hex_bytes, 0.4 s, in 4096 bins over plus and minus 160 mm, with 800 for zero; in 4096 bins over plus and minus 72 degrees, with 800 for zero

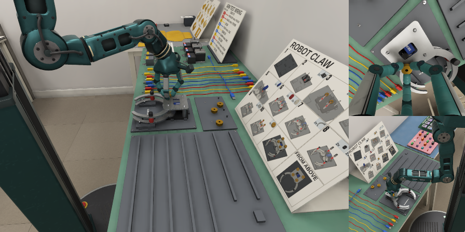R -31 379 667, -1 100 -1, -91 -1 -42, 19, tips 0 -18 151, 14 8 151, -16 9 151. Base. Camera 446, -1 58 81, 100 2 0

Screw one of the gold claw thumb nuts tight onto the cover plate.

8028017FF801802C86FB28008127F67F07EF7EA8097F47F4800800800
